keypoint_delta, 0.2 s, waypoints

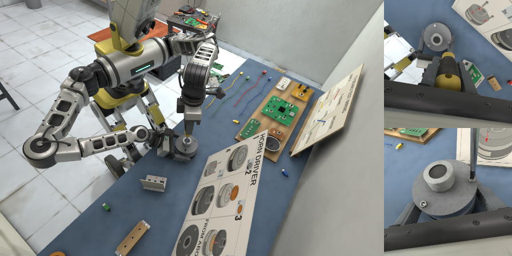R 48 732 494, 86 50 8, 9 1 -100, 92. L 44 545 457, 0 100 0, 5 0 -100, 33. Base. Camera 1538, 8 77 64, 99 -10 0

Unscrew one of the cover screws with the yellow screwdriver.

R501501500500500495499500504 L501500500481500520520500482 B500500500
